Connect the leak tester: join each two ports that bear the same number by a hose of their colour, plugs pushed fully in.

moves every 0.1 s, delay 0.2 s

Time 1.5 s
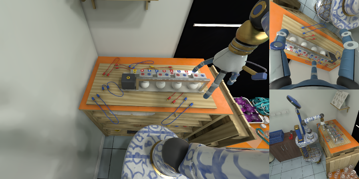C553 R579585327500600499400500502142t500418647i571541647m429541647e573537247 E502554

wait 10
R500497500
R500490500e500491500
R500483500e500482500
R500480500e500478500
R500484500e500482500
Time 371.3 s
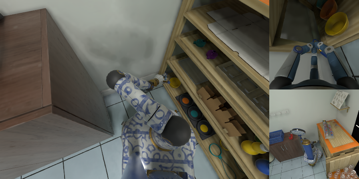C563 R567698388566541563470591472000t500495648i505504649m494504649e478612324 E503563

hold
hold
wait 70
R499496501499501501500
R497491501
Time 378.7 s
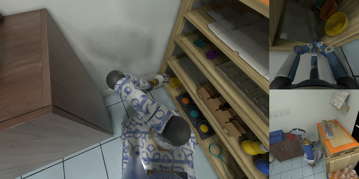C563 R567698388566541563470591472000t500495648i505504649m494504649e478612324 E503563

R494486502498502502500e496483495
R492482503497503503500e495478493
R492480503497503504500e495476492
R492479503497503503500
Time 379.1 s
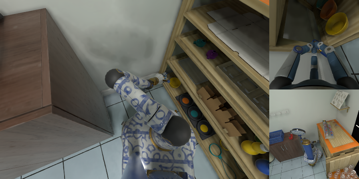C563 R565693389567544560467590471000t500495648i505504649m494504649e477604322 E503563

R492479503497503503500
R492479503498503503500
R494478503498504503500
R494478503497504503500
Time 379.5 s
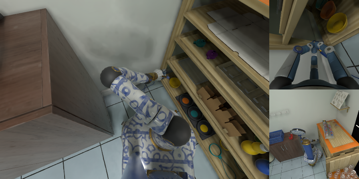C563 R562685390567550555462587468000t500495648i505504649m494504649e474597317 E503563

R494479503497504504500
R494478503497504505500
R495477503497505504500
R496478503497505504500
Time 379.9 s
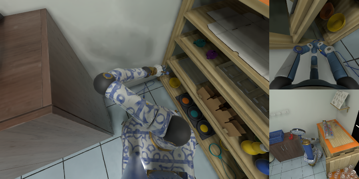C563 R559676391567556549455583467000t500495648i505504649m494504649e467603308 E503563

R497478503498505504500
R497478503498505504500
R497478503497506504500
R498479503497505504500
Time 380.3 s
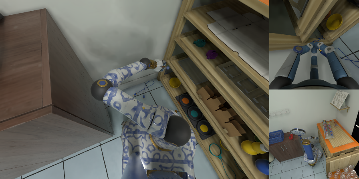C563 R557666392566562542447578468000t500495648i505504649m494504649e466604306 E503563

R499484502498504502500
R499489502499503501500
R499494501
hold
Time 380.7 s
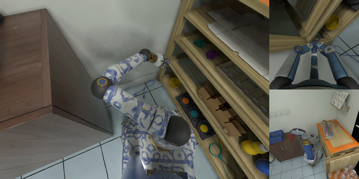C563 R556658393566566535441575469000t500495648i505504649m494504649e467602308 E503563

R500500500
hold
hold
hold
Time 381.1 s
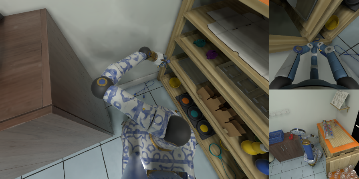C563 R556657393566567534441575469000t500495648i505504649m494504649e467602308 E503563

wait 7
R500499500
R500497500499500501500
R500495500
R500494500500501501500
R500494500500501501500
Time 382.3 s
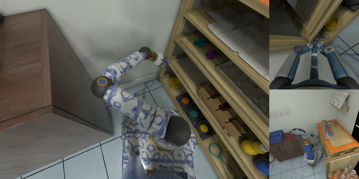C563 R556657393566567534440574468000t500495648i505504649m494504649e467601308 E503563

R500494500
R500493500500501501500
R500493501
R500494500499500501500
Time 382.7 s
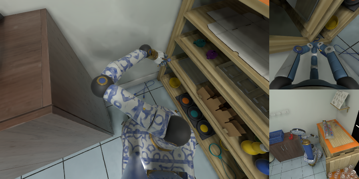C563 R556654393565568533439573469000t500495648i505504649m494504649e468599308 E503563

R500495500499500501500
R500494500
R500494500500501500500
R500494500500501501500
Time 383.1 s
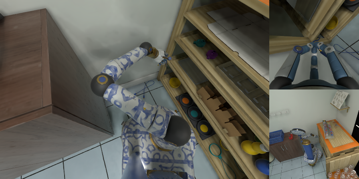C563 R556652393564569532438572469000t500495648i505504649m494504649e468597308 E503563

R500494500
R500494500499500501500
R499494501499501501500
R500494501
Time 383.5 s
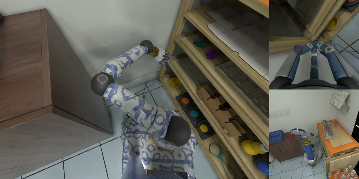C563 R556649393564570532437571469000t500495648i505504649m494504649e469595309 E503563

R500494500
R500493500500500501500
R500494500
R500494500499501501500
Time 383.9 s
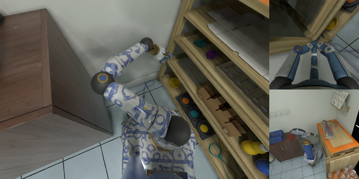C563 R556647394563571530436570469000t500495648i505504649m494504649e469594309 E503563

R500494500
R500494500
R500494500500501501500
R500494501
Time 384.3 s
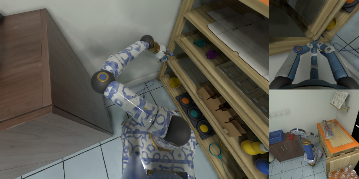C563 R556644394563572529435569469000t500495648i505504649m494504649e470593309 E503563

R500494501
R500494500500500501500
R500494500
R500494500499501501500
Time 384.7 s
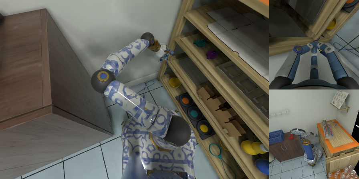C563 R556642394562573529434569470000t500495648i505504649m494504649e470591310 E503563

R500494500
R500494500
R500493500500500501500
R500493500
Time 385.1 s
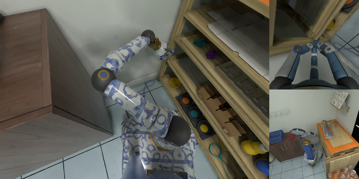C563 R556639394562574528433567470000t500495648i505504649m494504649e471590310 E503563

R500494500500501501500
R500495500
R500494501499501501500
R500494501
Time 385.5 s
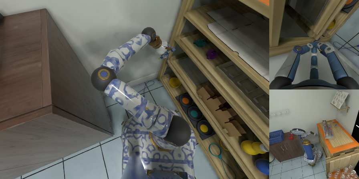C563 R556636394561575527431566470000t500495648i505504649m494504649e472588310 E503563

R500494500
R500494500500500501500
R499494500
R500494500500501501500
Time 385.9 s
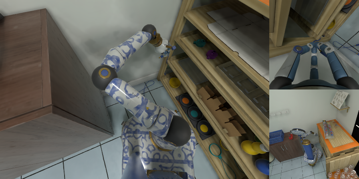C563 R555634394560576526431566470000t500495648i505504649m494504649e473586311 E503563

R500494500
R500494500
R500494500499500501500
R500494500499501501500
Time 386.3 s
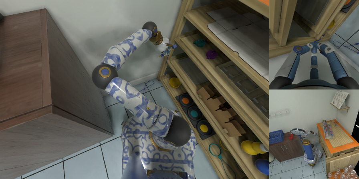C563 R555632394559576525430565471000t500495648i505504649m494504649e473585311 E503563

R500494500
R500494501
R500494501500500501500
R500494500
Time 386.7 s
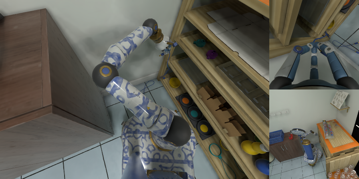C563 R555629394559577524429564471000t500495648i505504649m494504649e474584311 E503563

R500494500499501501500
R500494500
R500494500500501501500
R500494500
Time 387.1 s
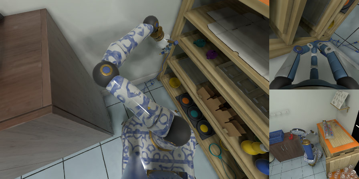C563 R555627394558578523428563471000t500495648i505504649m494504649e475582312 E503563

R500494500500500501500
R500494500
R500494500499501501500
R500494500
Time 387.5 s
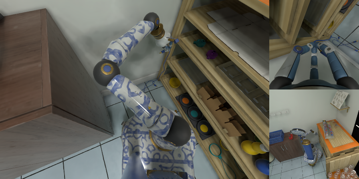C563 R555624394557579523427562471000t500495648i505504649m494504649e476581312 E503563

R500494500
R500494500500500501500
R500494500
R500494500500501501500
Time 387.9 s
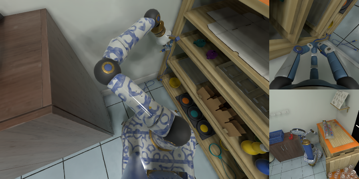C563 R555622394557580522426561471000t500495648i505504649m494504649e477579313 E503563

R500494501
R500494501
R500494500499501501500
R500494500
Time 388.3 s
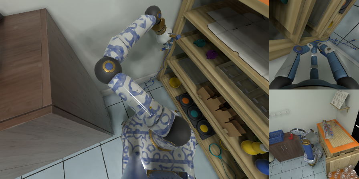C563 R555619394556580521425560472000t500495648i505504649m494504649e478578313 E503563

R500493500500500501500
R500494500500500501500
R500494500
R500494500499501501500
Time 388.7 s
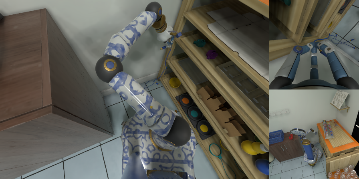C563 R555616394555581520424558472000t500495648i505504649m494504649e479577313 E503563

R500494500
R500496501
R500498500
hold
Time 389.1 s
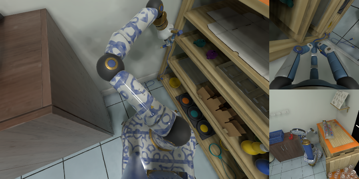C563 R555614395554582519423557472000t500495648i505504649m494504649e480576314 E503563

hold
hold
hold
hold
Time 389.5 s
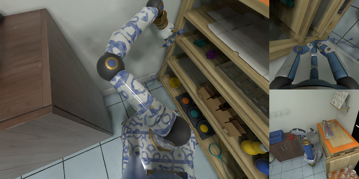C563 R555614394554582519423557472000t500495648i505504649m494504649e480575314 E503563

hold
hold
hold
hold
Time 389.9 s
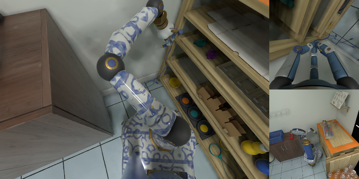C563 R555614394554582519423557472000t500495648i505504649m494504649e480576314 E503563

hold
hold
hold
hold
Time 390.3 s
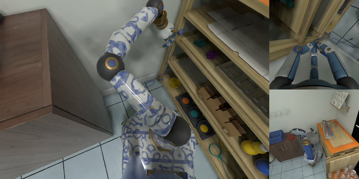C563 R555614394554582519423557472000t500495648i505504649m494504649e480576314 E503563

hold
hold
hold
hold
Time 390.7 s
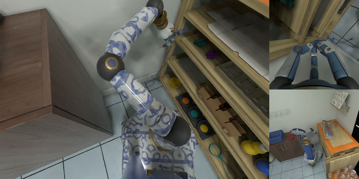C563 R555614394554582519423557472000t500495648i505504649m494504649e480576314 E503563

hold
hold
hold
hold
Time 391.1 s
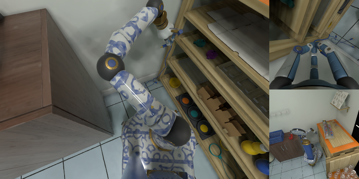C563 R555614394554582519423557472000t500495648i505504649m494504649e480576314 E503563

hold
hold
hold
hold
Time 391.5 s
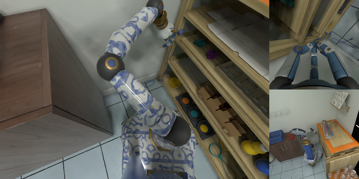C563 R555614394554582519423557472000t500495648i505504649m494504649e480576314 E503563

hold
hold
hold
hold
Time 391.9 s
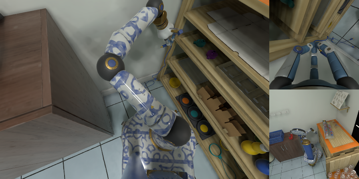C563 R555614394554582519423557472000t500495648i505504649m494504649e480576314 E503563

hold
hold
hold
hold
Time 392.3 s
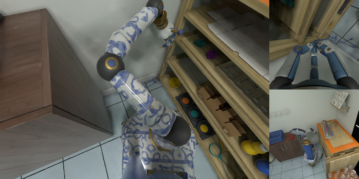C563 R555614394554582519423557472000t500495648i505504649m494504649e480576314 E503563

hold
hold
hold
hold
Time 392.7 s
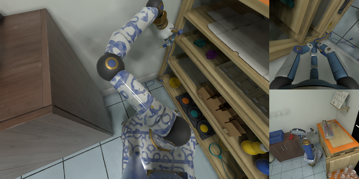C563 R555614394554582519423557472000t500495648i505504649m494504649e480576314 E503563

hold
hold
hold
hold
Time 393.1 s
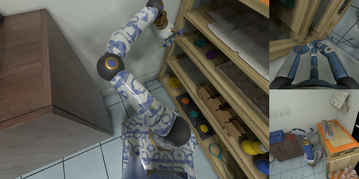C563 R555614394554582519423557472000t500495648i505504649m494504649e480576314 E503563

hold
hold
hold
hold
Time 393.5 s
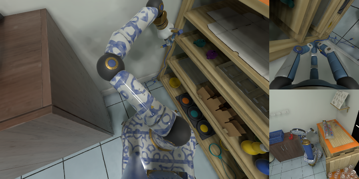C563 R555614394554582519423557472000t500495648i505504649m494504649e480576314 E503563

hold
hold
hold
hold
